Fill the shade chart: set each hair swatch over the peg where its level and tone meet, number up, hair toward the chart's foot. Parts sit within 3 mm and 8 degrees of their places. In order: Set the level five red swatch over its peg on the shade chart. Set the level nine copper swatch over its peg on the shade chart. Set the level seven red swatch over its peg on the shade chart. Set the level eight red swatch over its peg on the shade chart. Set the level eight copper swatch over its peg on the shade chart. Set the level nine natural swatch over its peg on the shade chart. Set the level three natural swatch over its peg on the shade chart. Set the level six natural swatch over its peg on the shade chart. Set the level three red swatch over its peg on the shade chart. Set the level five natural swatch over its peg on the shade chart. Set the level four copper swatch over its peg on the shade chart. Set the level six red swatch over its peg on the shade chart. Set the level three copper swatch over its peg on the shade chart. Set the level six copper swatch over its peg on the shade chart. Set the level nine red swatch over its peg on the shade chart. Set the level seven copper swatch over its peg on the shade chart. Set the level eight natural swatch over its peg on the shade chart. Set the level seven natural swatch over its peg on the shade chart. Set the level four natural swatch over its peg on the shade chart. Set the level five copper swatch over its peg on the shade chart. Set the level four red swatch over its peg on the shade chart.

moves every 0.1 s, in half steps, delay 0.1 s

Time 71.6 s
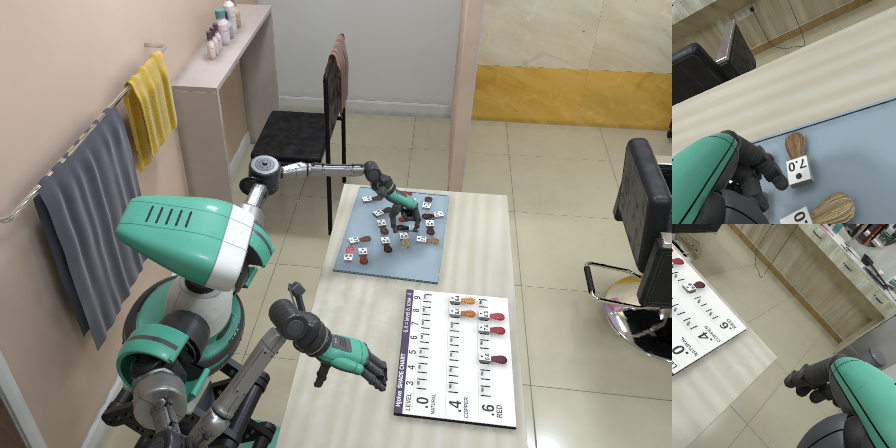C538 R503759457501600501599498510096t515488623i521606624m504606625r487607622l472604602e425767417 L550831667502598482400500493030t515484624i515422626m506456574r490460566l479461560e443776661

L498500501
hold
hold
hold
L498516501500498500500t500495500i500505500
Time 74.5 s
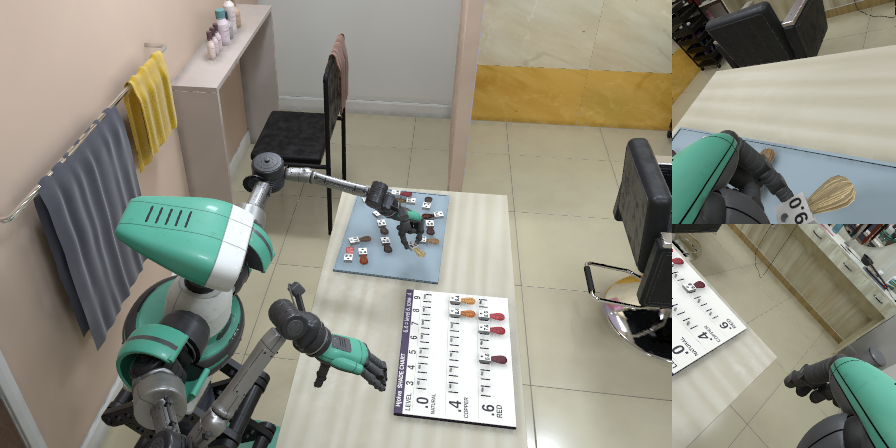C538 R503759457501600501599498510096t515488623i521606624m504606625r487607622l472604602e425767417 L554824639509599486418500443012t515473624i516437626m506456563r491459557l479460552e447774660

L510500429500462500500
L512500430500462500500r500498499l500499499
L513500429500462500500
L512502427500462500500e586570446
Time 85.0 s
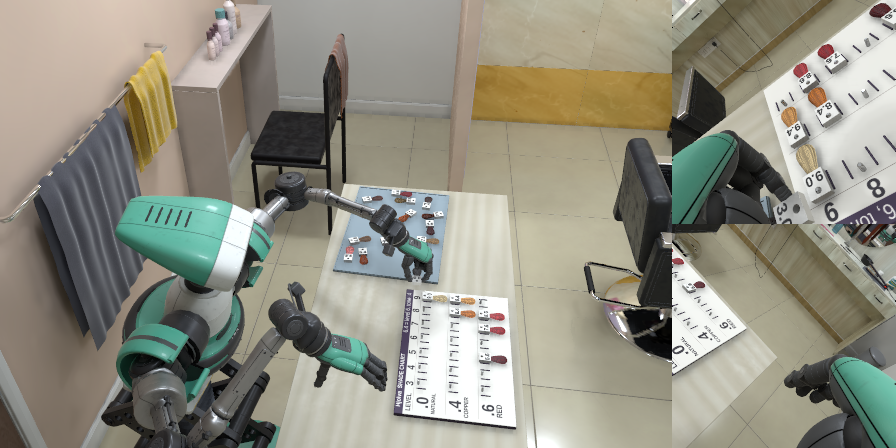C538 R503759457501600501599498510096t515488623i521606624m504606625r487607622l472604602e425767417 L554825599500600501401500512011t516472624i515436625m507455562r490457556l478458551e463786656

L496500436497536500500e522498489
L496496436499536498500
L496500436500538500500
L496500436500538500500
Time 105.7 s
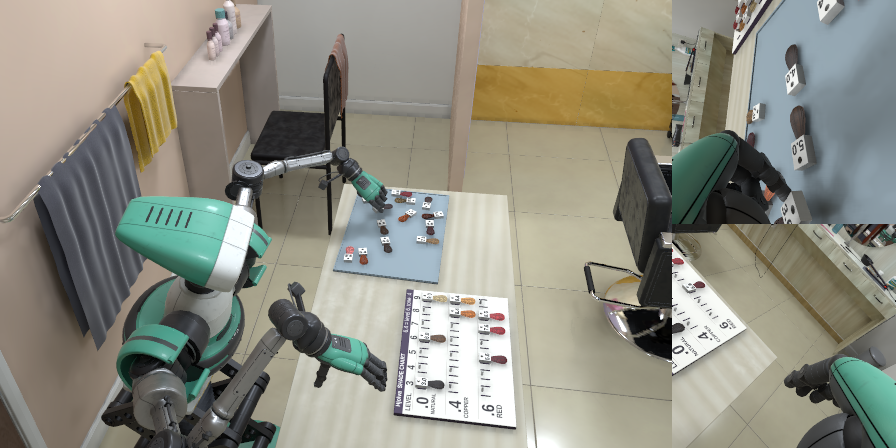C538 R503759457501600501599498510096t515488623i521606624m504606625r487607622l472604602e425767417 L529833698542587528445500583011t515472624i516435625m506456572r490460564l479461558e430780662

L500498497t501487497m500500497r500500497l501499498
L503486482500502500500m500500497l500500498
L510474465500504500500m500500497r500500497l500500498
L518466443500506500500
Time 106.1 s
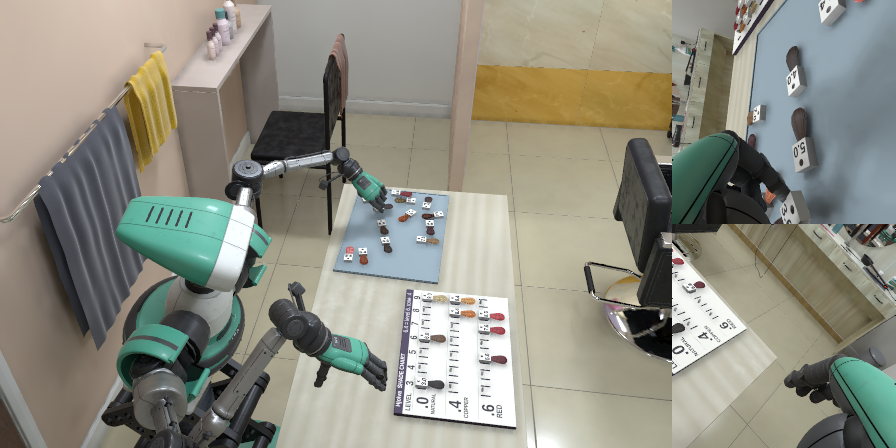C538 R503759457501600501599498510096t515488623i521606624m504606625r487607622l472604602e425767417 L530832697542587527445500584011t515472624i515436625m507456569r490460561l479460555e429780662

L525464424500508500500m500500497r500499497l500499498
L528474412500510500500
L530488405500512500500m500500497l500499498
L533496402500512500500r499499498
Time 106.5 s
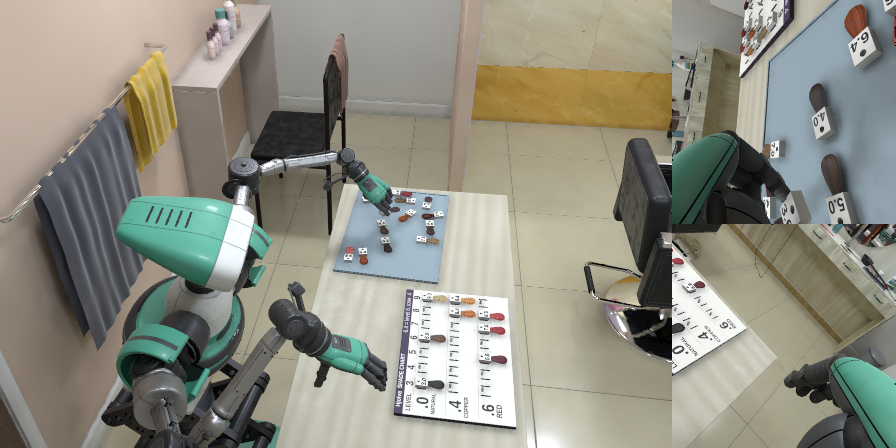C538 R503759457501600501599498510096t515488623i521606624m504606625r487607622l472604602e425767417 L534825681543587525450500587011t515472624i515436625m507456565r491459558l479459553e427777662

L533500402498512501500
L531500401497512500500m500499499r499499499l500499499
L531500401499512498500
L530500402500512500500
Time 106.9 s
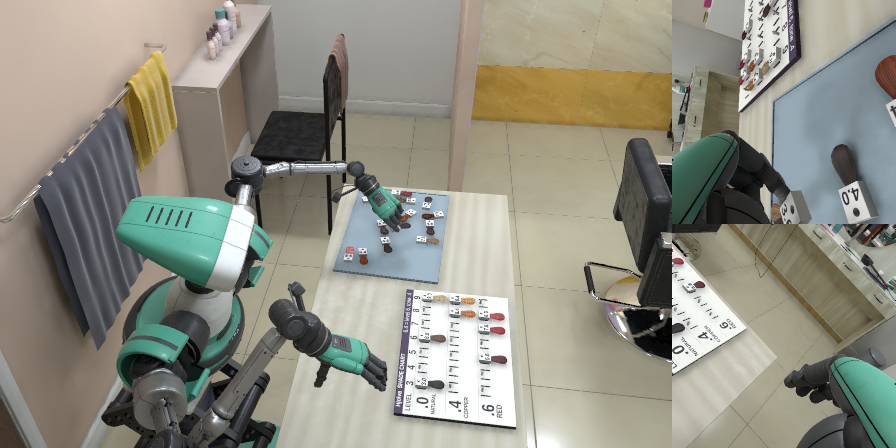C538 R503759457501600501599498510096t515488623i521606624m504606625r487607622l472604602e425767417 L541825659545587521458500591011t515472624i515436625m507456563r490458556l478459551e430777662

L531498401500512500500r500498499
L533500402500512500500
L533500402499512498500
L531498401499512498500
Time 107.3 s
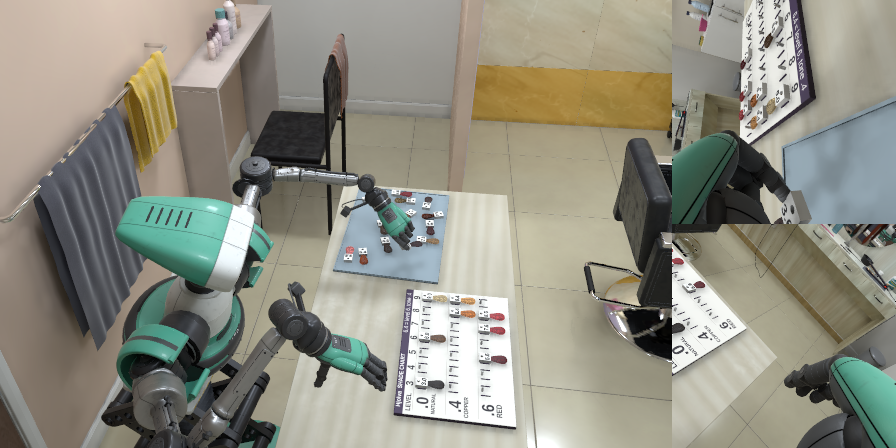C538 R503759457501600501599498510096t515488623i521606624m504606625r487607622l472604602e425767417 L548825638547587517466499594011t515472624i515436625m507455563r490457556l478458551e438778662

L530498402500512500500
L531500401500512500500
L533500402499512498500
L533498402499512498500
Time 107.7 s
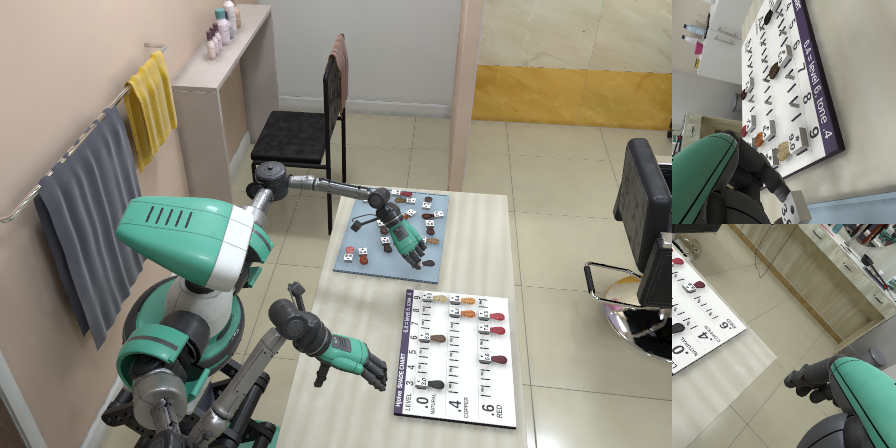C538 R503759457501600501599498510096t515488623i521606624m504606625r487607622l472604602e425767417 L555825616548587513475500597011t515472624i515436625m507455563r490457556l478458551e450781660

L531498403500512500500
L530498402500512500500
L531498401499512498500
L533500402499510498500
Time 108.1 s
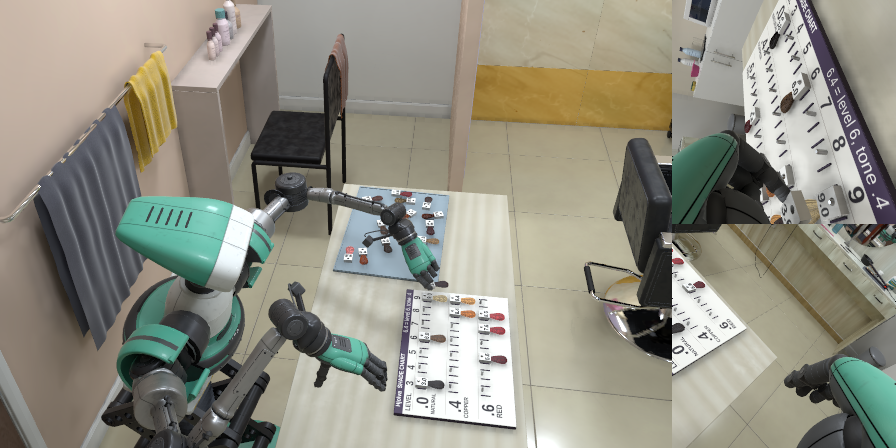C538 R503759457501600501599498510096t515488623i521606624m504606625r487607622l472604602e425767417 L562825594549587508484500599011t515472624i515436625m507455563r490457556l478458551e465788655

L533500402502510499500e568518453
L531498401502512499500
L531496401499512498500
L531500403499512498500
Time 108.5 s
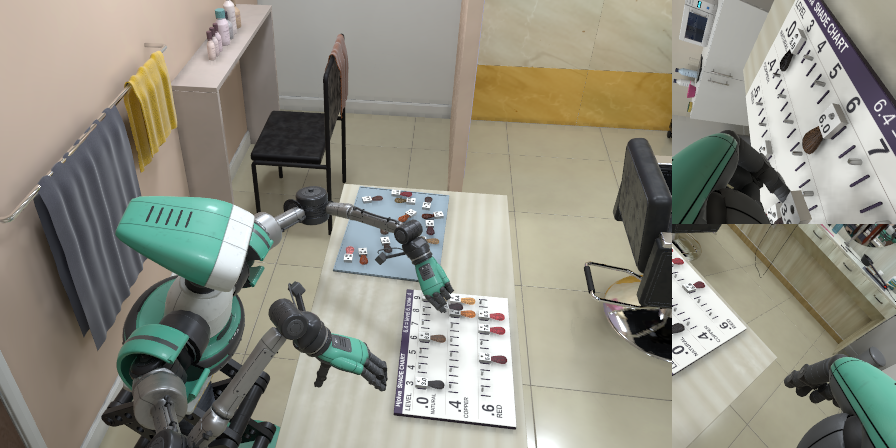C538 R503759457502600501599498510096t515488623i521606624m504606625r487607622l472604602e425767417 L569825572549587504492499600011t515472624i515436625m507455563r490457556l478458551e480793644

L531500403499512498500
L533498402499512498500
L533498402500512497500
L531498401500510497500e545496417
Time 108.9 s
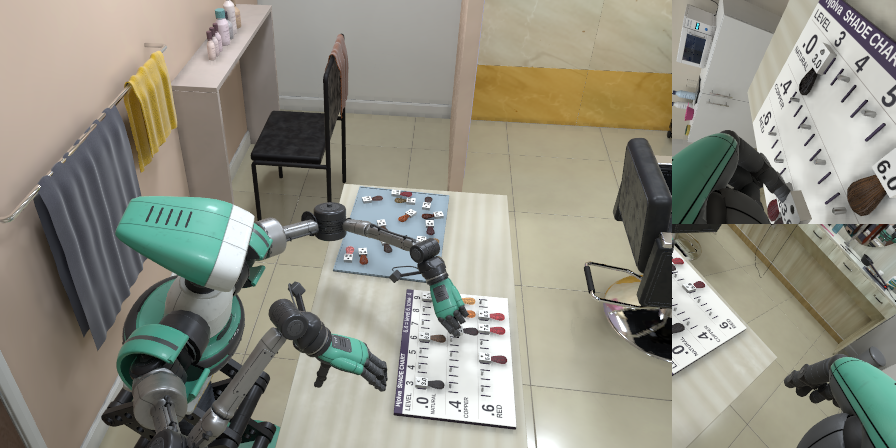C538 R503759457501600501599498510096t515488623i521606624m504606625r487607622l472604602e425767417 L575825550549587499501500600011t515472624i515436625m507455563r490457556l478458551e493796628

L531500403499510498500
L531502406499512498500
L529510413502510499500
L526514426500508497500
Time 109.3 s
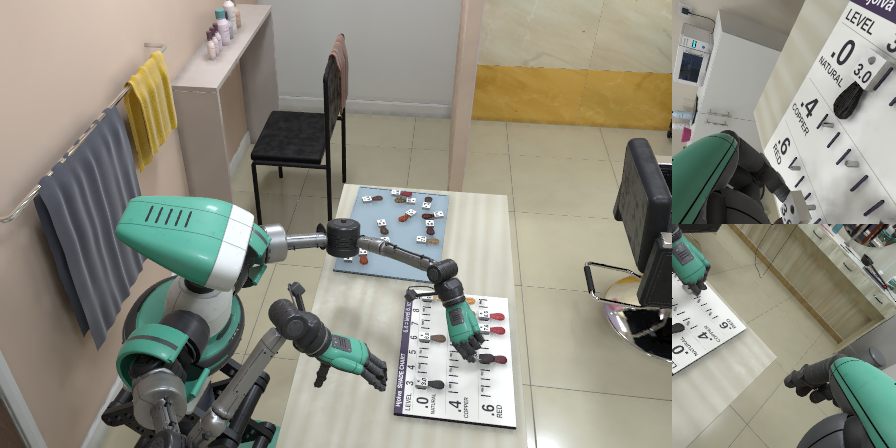C538 R503759457501600501599498510096t515488623i521606624m504606625r487607622l472604602e425767417 L582825528549587495510500600011t515472624i515436625m507455563r490457556l478458551e501796608

L521520438499508498500
L515518456
L510512471499502498500
L506506485500502497500
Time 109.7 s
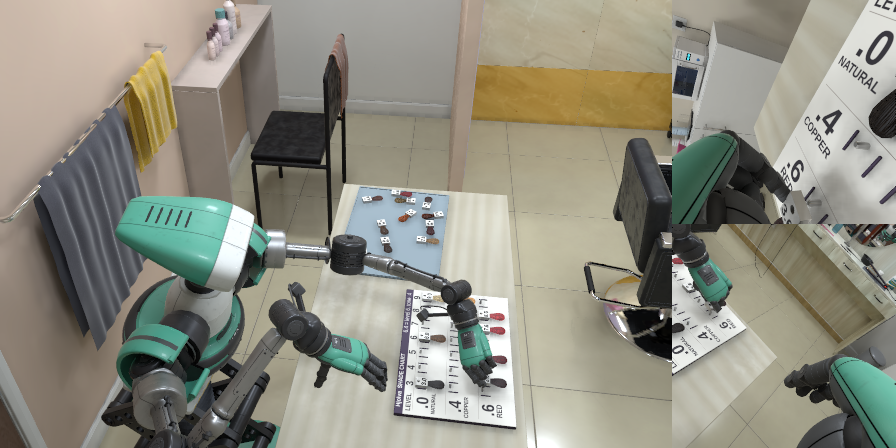C538 R503759456501600501599498510096t515488623i521606624m504606625r487607622l472604602e425767417 L586829514548587493515500599011t515472624i515436625m507455563r490457556l478458551e504796591

L502502493
L502500499
hold
hold
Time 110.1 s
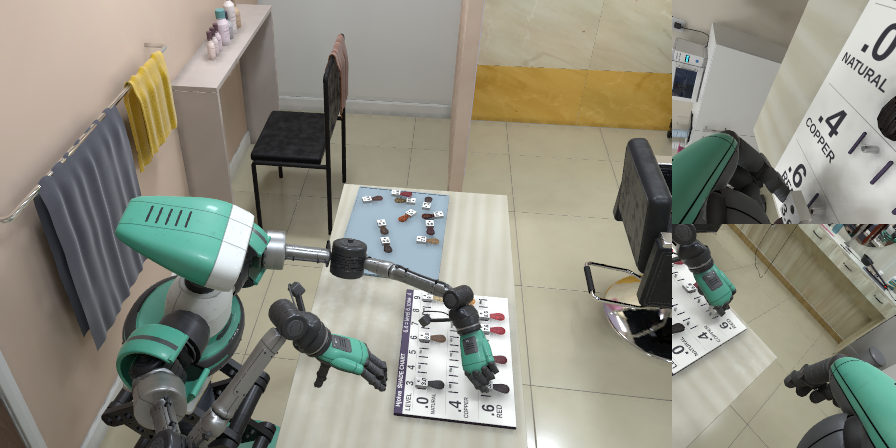C538 R503759457501600501599498510096t515488623i521606624m504606625r487607622l472604602e425767417 L587830512549587492516500599011t515472624i515436625m507455563r490457556l478458551e504796588

hold
L500502503498496491500
L498506504497492481500
L498508504498492486500
L498508501
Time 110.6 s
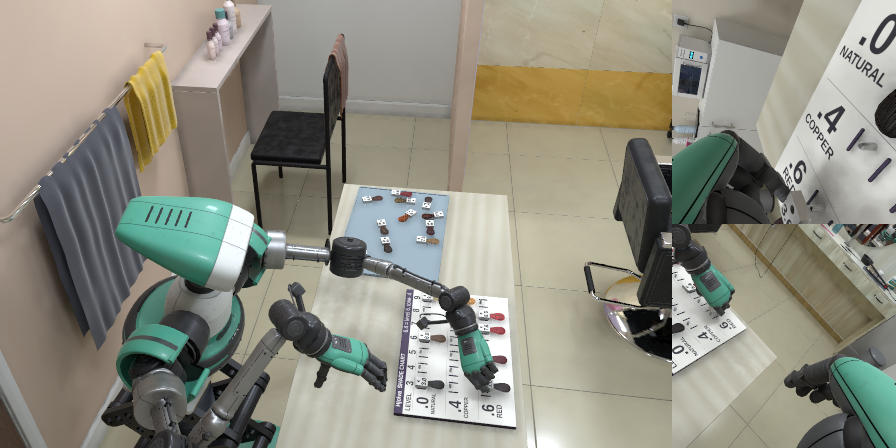C538 R503759456501600501599498510096t515488623i521606624m504606625r487607622l472604602e425767417 L587831512555583493513500599011t515472624i515436625m507455563r490457556l478458551e504798593

L499510498
L499514498
L499516498e500502503
L499516498t500487496
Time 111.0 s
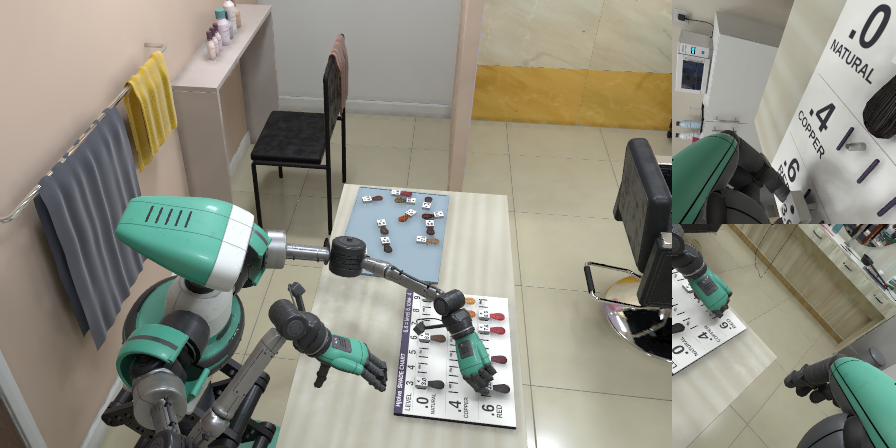C538 R503759456501600501599498510096t515488623i521606624m504606625r487607622l472604602e425767417 L587833512557582494511500599011t515472624i515436625m507455563r490457556l478458551e503799594

L499512498
L500506500
L500504503
L500504506
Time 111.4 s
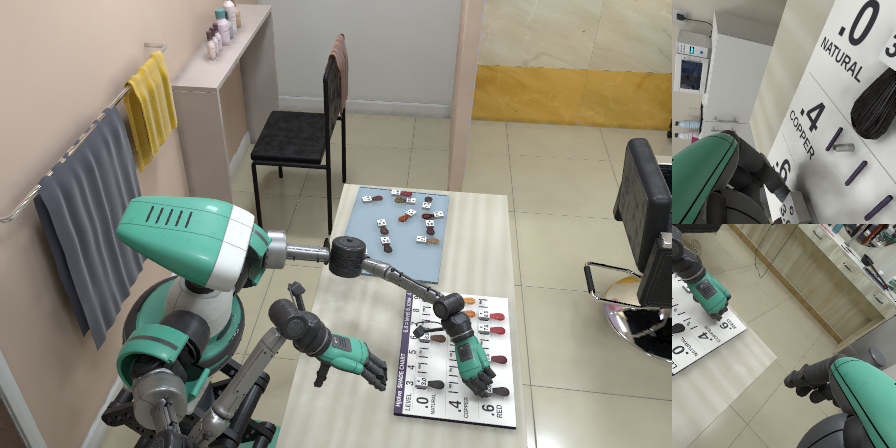C538 R503759457502600501599498510096t515488623i521606624m504606625r487607622l472604602e425767417 L587835512557582494511500599011t514472624i515436625m507455563r490457556l478458551e503799595

hold
L501504504
hold
hold
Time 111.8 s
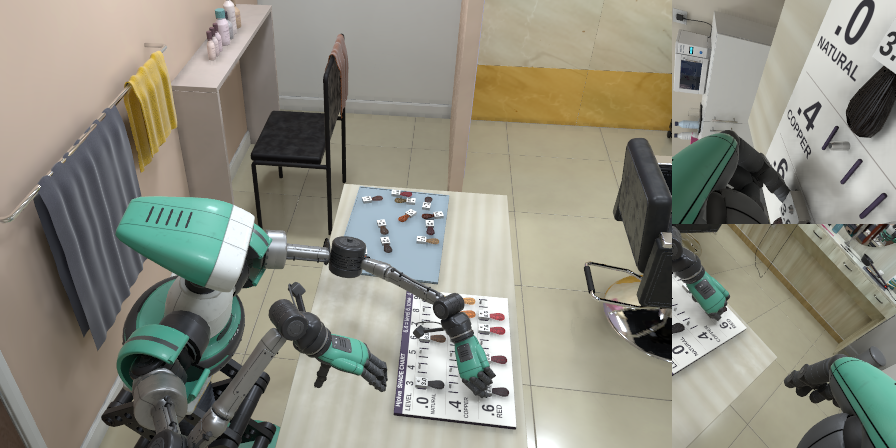C538 R503760457501600501599498510096t515488623i521606624m504606625r487607622l472604602e425767417 L587836512557582493511500599011t514471624i515436625m507455563r490457556l478458551e503800595

L500500500t501494499i501507499
Lt500501500i500501500
Lt500501500i500499500
Lt500502500i500499500
L502500499t500502500i500498500
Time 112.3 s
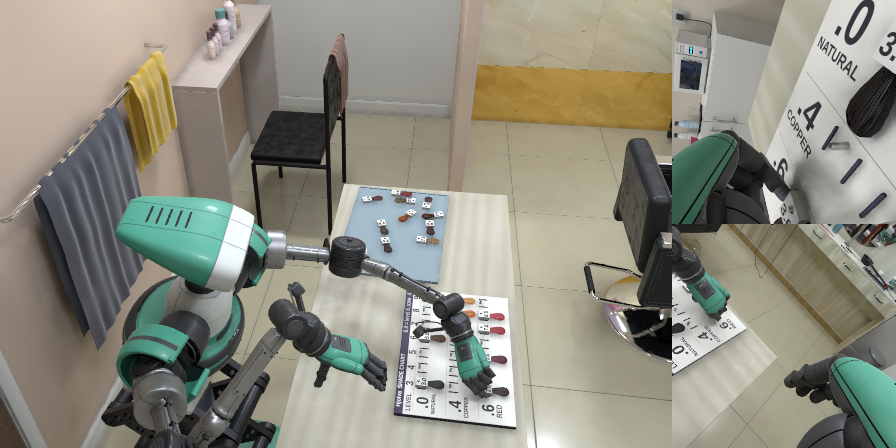C538 R503759457501600501599498510096t515488623i521606624m504606625r487607622l472604602e425767417 L587836513557582494511500599014t514473624i515434625m507455563r490457556l478458551e503800595

Lt500503500i500497500
L500500500t500508500i500490500m500502503r500502504l501502502
L500498500t500509500i500487499m500501506l500501503
L499482498t501507500i501487499r500502507l501502506
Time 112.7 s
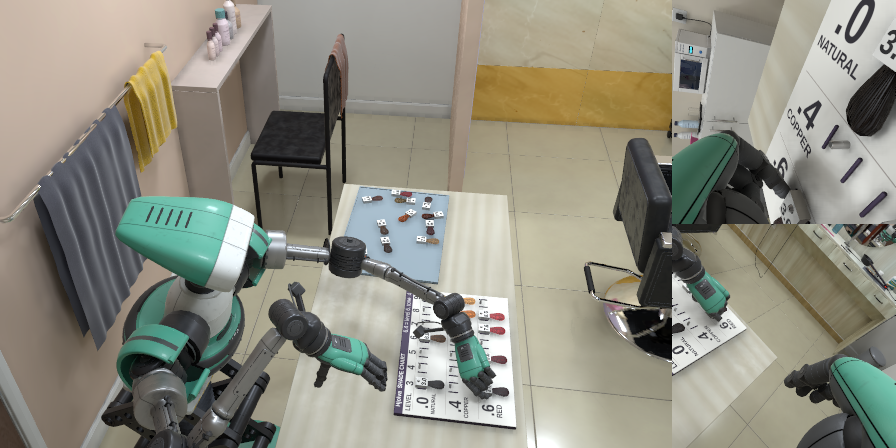C538 R503759457501600501599498510096t515488623i521606624m504606625r487607622l472604602e425767417 L587836513557582494511500599021t514478624i515429625m507456564r490458557l478459552e503800595

L498464501m500500506r500500504l500500504
L494462518500496503500i500500501m499500506r500500504l500500502
L487468537500488506500t500501500i499504501r500500502l500500502
L481468558501482510500r500500502
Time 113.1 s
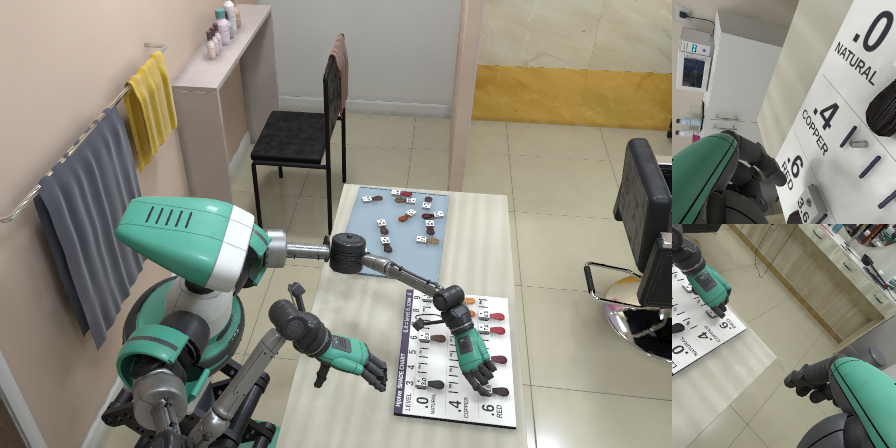C538 R503759456501600501599498510096t515488623i521606624m504606625r487607622l472604602e425767417 L586830515556583495509500600030t515483624i515419625m506457572r490459563l478460556e503798596

L477470575500476513500i500502500m500500501r500500502
L471480587499472514500l500500501e482480578
L469490594499470517500r500501501e475486579
L469496597499470517500r500501501e469492575
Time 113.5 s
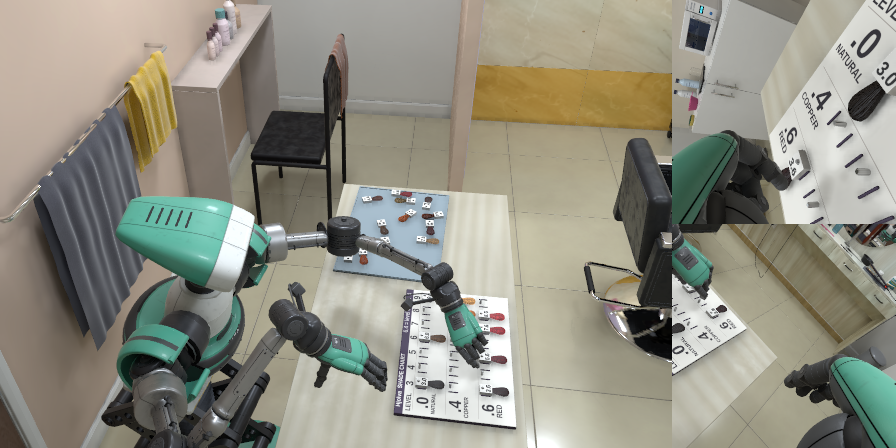C538 R503759457501600501599498510096t515488623i521606624m504606625r487607622l472604602e425767417 L581825532549587505490500600029t515484624i515422625m506457574r490459565l478460558e501794611

L469500597499470517500l501501501
L469500597496470517500
L469498597496470517500
L469498599496470517500
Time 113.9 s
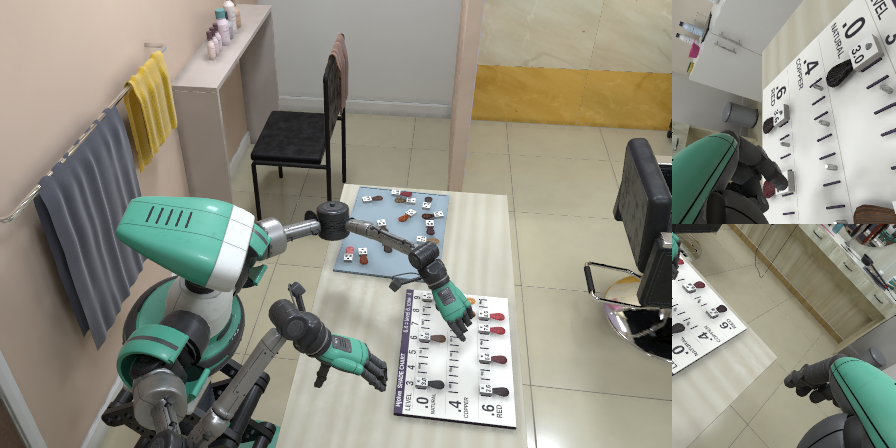C538 R503759457501600501599498510096t515488623i521606624m504606625r487607622l472604602e425767417 L574825554536592512468501595029t515484624i515422625m506457574r490460566l479461559e494793628

L469498599493468516500
L470500598493468516500
L470500598492470515500
L470498598492470515500
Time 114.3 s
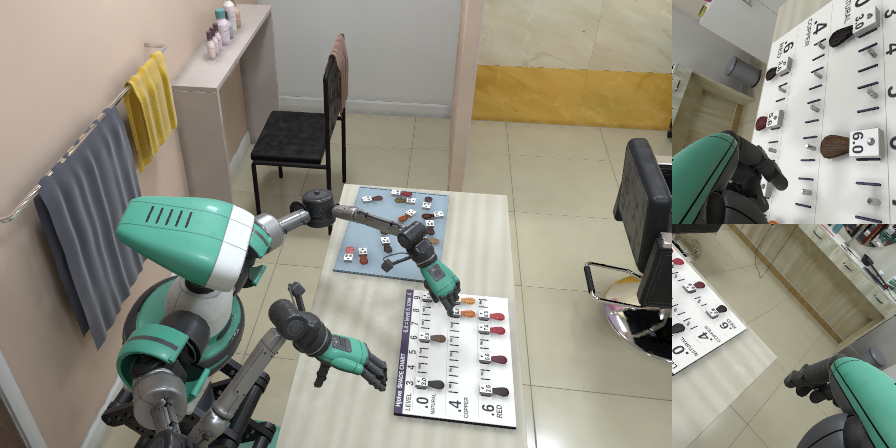C538 R503759457501600501599498510096t515488623i521606624m504606625r487607622l472604602e425767417 L567825575522596514447500585029t515484624i515422625m506457574r490460566l479461559e483792641

L469500599490470513500
L469498599490470513500
L469498599489470512500
L469498599489470512500
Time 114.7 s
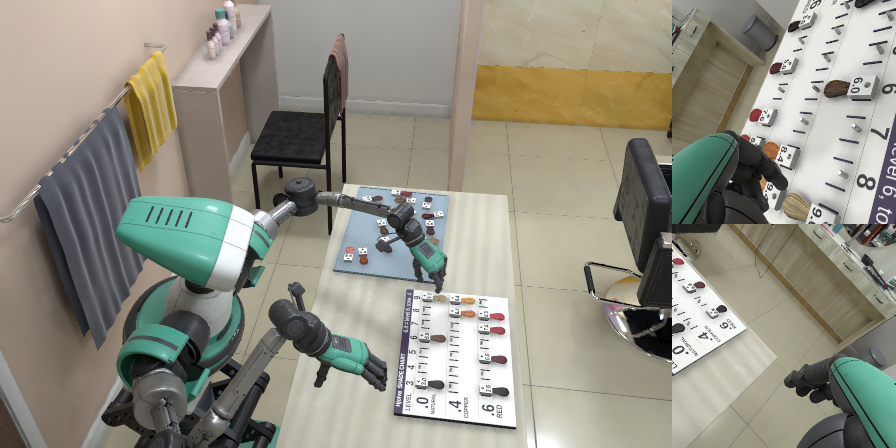C538 R503759457501600501599498510096t515488623i521606624m504606625r487607622l472604602e425767417 L560824597510599510429500570029t515484624i515422625m506457574r490460566l479461559e470789652

L469500599489470512500
L469500599488470510500
L469500599486468509500
L469500599486468509500e443486516
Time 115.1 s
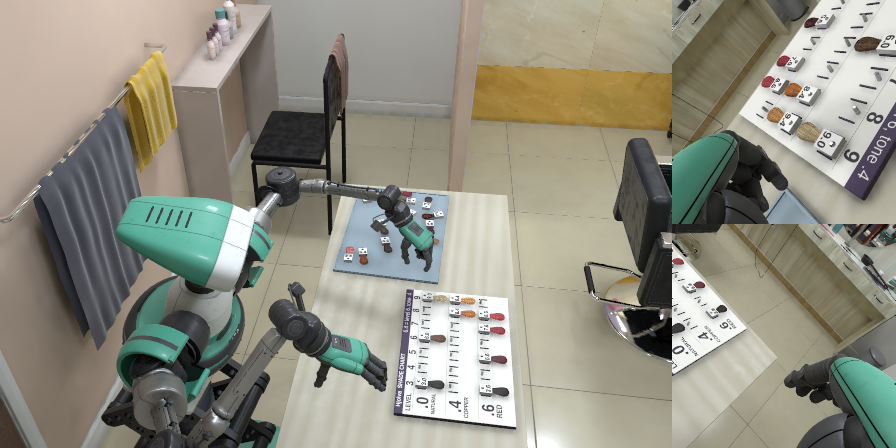C538 R503759457501600501599498510096t515488623i521606624m504606625r487607622l472604602e425767417 L554825619501600502415500552029t515484624i515422625m506457574r490460566l479461559e456784658

L469498599487470506500
L467498601487470506500
L466500602487470506500
L466500599485470504500
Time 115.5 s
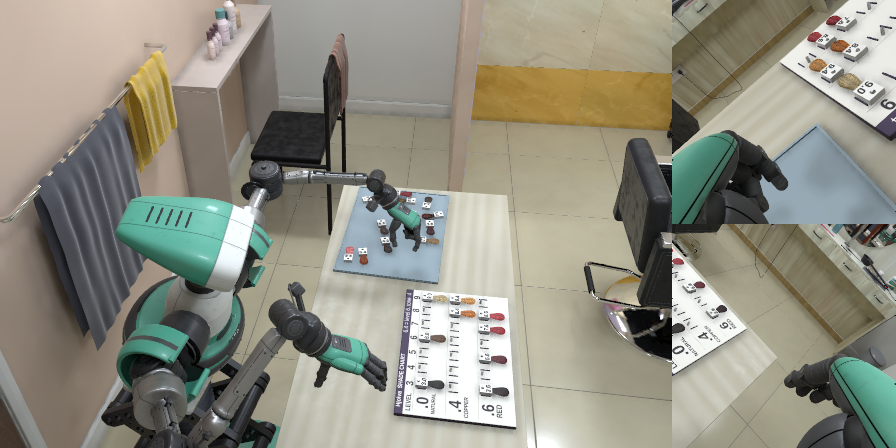C538 R503759457501600501599498510096t515488623i521606624m504606625r487607622l472604602e425767417 L547824640497600491405500531029t515484624i515422625m506457574r490460566l479461559e444781661

L469500599484470503500
L467500601484470503500
L466500599486470502500
L468506595486472502500
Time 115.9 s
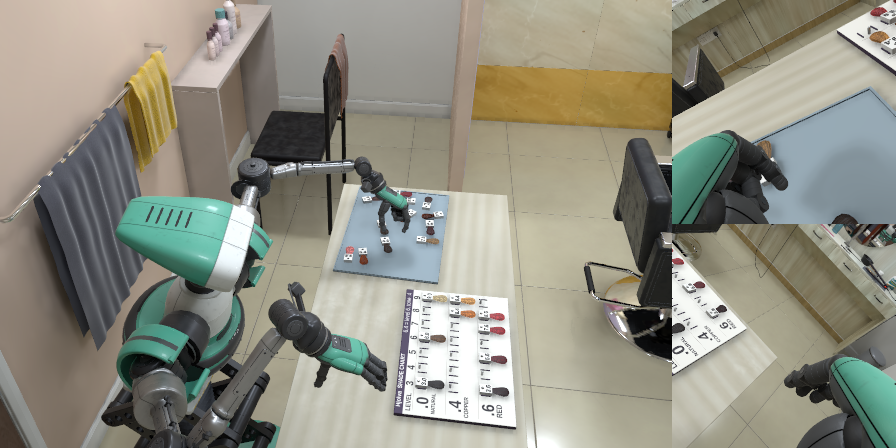C538 R503759457501600501599498510096t515488623i521606624m504606625r487607622l472604602e425767417 L540825662498598478400500508029t515484624i515422625m506457574r490460566l479461559e435779662

L470512588487474500500e486510502
L475520576489476499500
L479524562492480499500
L483524545494486500500
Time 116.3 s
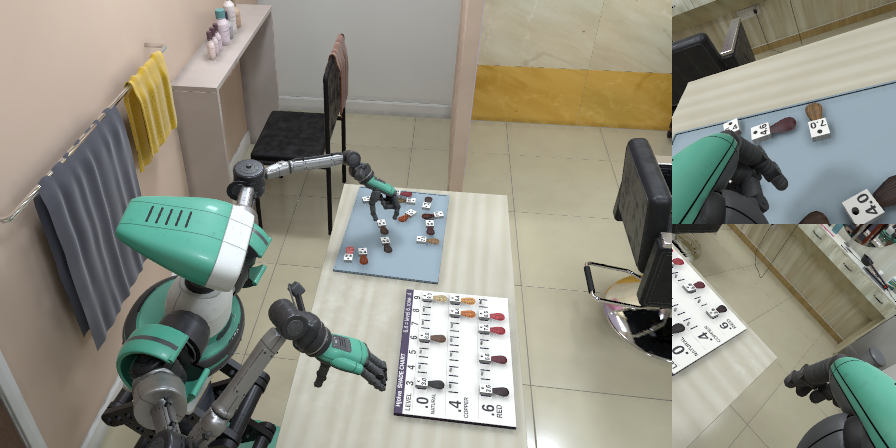C538 R503759457502600501599498510096t515488623i521606624m504606625r487607622l472604602e425767417 L534828680504595469401500489029t515484624i515422625m506457574r490460566l479461559e431780662

L489518530496492498500
L494508515497494500500
L498504507
hold
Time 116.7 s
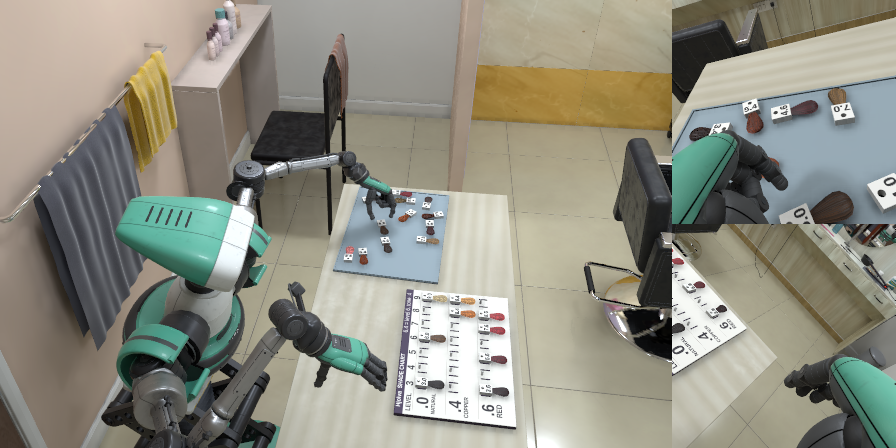C538 R503759457501600501599498510096t515488623i521606624m504606625r487607622l472604602e425767417 L532831686506594466401500483029t515484624i515422625m506457574r490460566l479461559e431781663

hold
hold
L499514498500498500500t500495500i500505500
L497528500
L497528500500498500500i500505500
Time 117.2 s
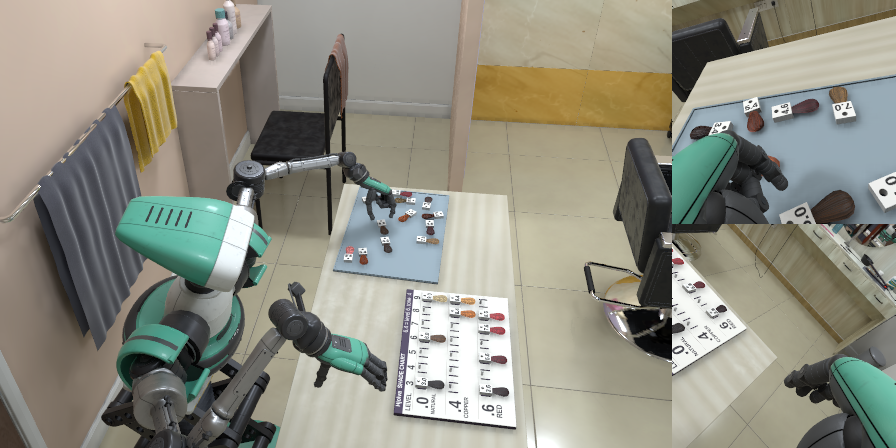C538 R503759457501600501599498510096t515488623i521606624m504606625r487607622l472604602e425767417 L532833686506594466402500482028t515483624i515423625m506457574r490460566l479461559e431781663

L500520500t500496500i500505500
Li500505500
L500502500t500497500i500505500
Lt500496500i500505500
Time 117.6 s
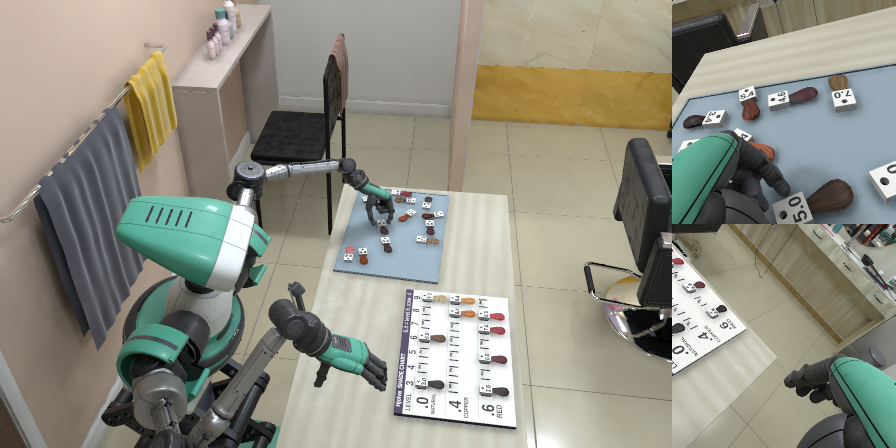C538 R503759457501600501599498510096t515488623i521606624m504606625r487607622l472604602e425767417 L532837686506594466402500482020t515477624i515430625m506457574r490460566l479461559e431781663

Li500505500
Lt500496500i500505500
Lt500496500i500505500
Lt499500500i500502500
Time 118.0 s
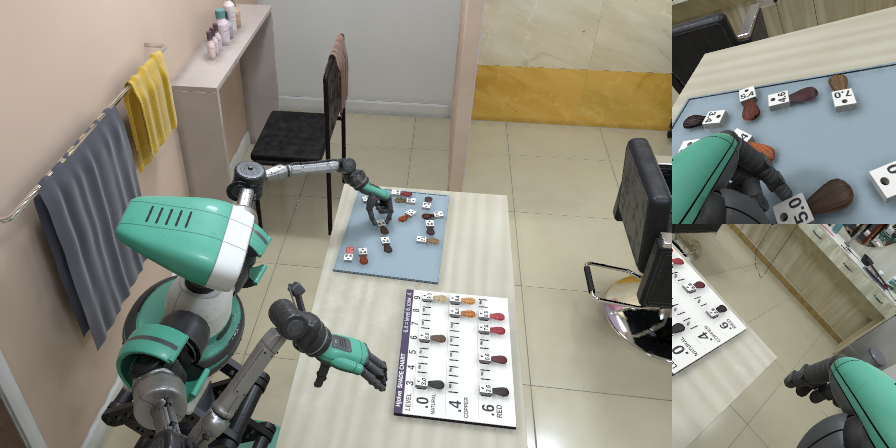C538 R503759457501600501599498510096t515488623i521606624m504606625r487607622l472604602e425767417 L532837686506594466402500482014t515474624i515435626m506457574r490460566l479461559e431781663

L500496500t500495499i500506498m500500499r500500499
L500482500t501490497i502511496m500500497r500500497l500500498
L500466497t502487497i502513496l501500497
L506462482500496500500i502511497m500500497r500500497
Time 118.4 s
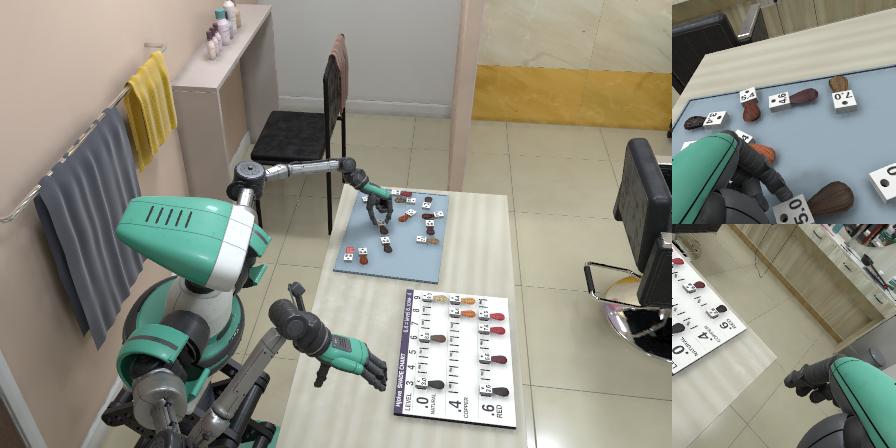C538 R503759457501600501599498510096t515488623i521606624m504606625r487607622l472604602e425767417 L532836686506594466402500481012t515474624i515437625m506456573r490460565l479461559e430781663

L514464464500490500500t501487497i501512497m500500497r500500497l501499497
L524464441500484500500m500500497r500500497
L531464422500480500500m500500497r500500497l500500498
L535476408500478500500i502512496m500500497r500500497l500500498
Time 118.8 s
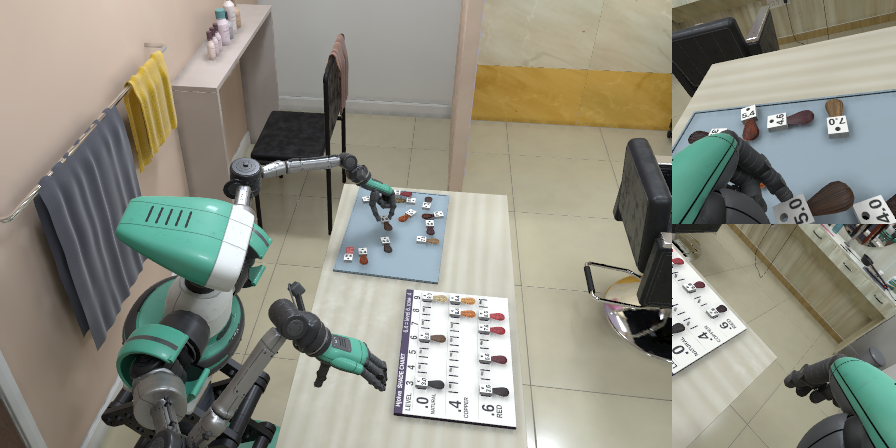C538 R503759457501600501599498510096t515488623i521606624m504606625r487607622l472604602e425767417 L535828678509594467403500474012t515473624i515437625m506456569r490460561l479460555e428777662

L538490403500474500500
L539498397500472500500m500500497r500499497l500499498
L537500395500472500500e527484498
L535500395497474500500m500500497l500499498
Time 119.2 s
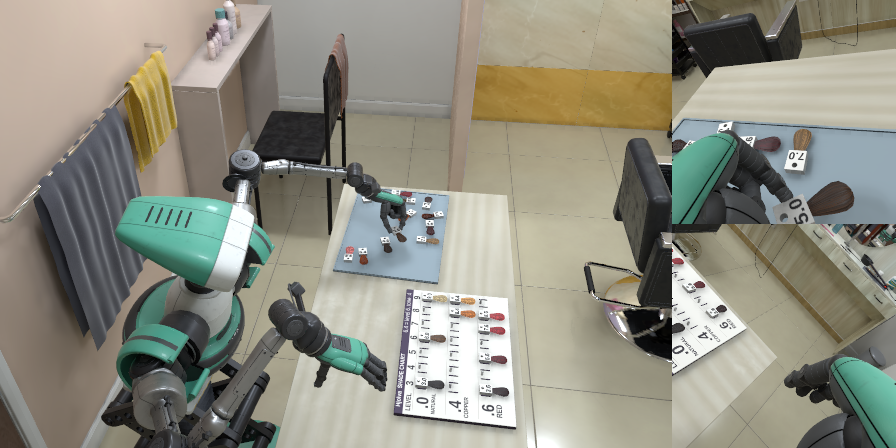C538 R503759457501600501599498510096t515488623i521606624m504606625r487607622l472604602e425767417 L543824657514594470410500457012t515473624i515437625m506456566r490460558l479460553e429770661

L532500395497472500500
L526502394500472500500m500499498r499499499l500499499
L526500394500472500500
L523498394500472500500
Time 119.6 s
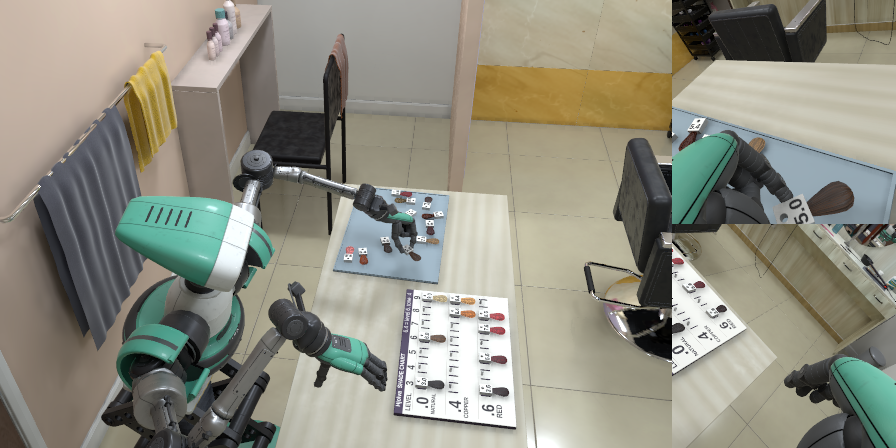C538 R503759457501600501599498510096t515488623i521606624m504606625r487607622l472604602e425767417 L550825634520594473420500440012t515473624i515437625m506456563r490459557l478459551e440772661

L519500392500472500500r500498499
L515500391500472500500
L512500390500474500500
L510500390500474500500
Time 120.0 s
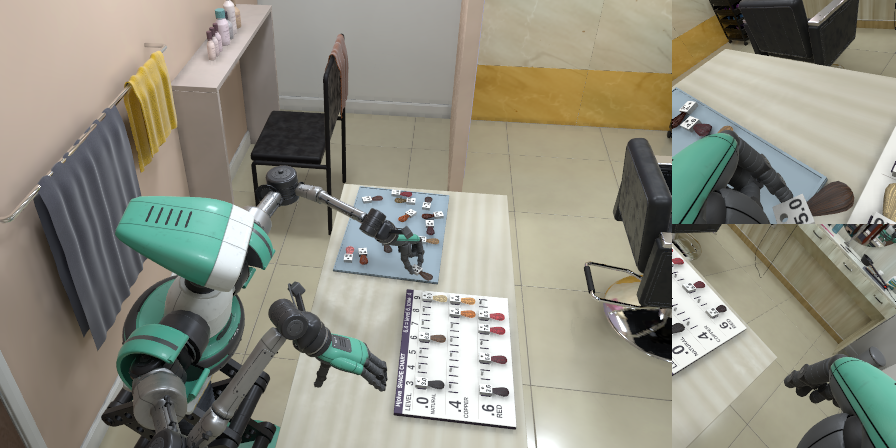C538 R503759457501600501599498510096t515488623i521606624m504606625r487607622l472604602e425767417 L554825611526594477435500424012t515473624i515437625m506455562r490457556l478458551e459785657

L507498390500472500500e609568421
L503500388501474502500e603552408
L501500389503474500500e592536402
L499500399500478500500e575492416
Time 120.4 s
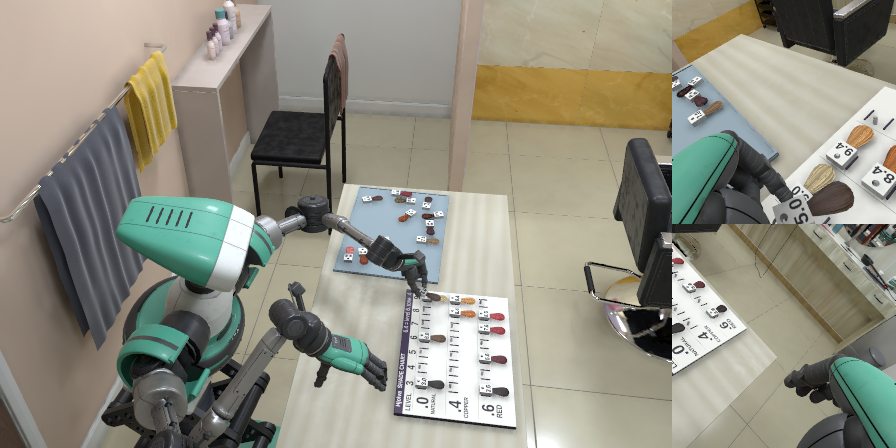C538 R503760457501600501599499510096t515488623i521606624m504606625r487607622l472604602e425767417 L555824587530594483451499413012t515473624i515437625m506455562r490457556l478458551e481800641

L495500410500480500500e563444432
L495502416501480502500e556422432
L495504413500478500500e550422419
L493510411500478500500e542438413
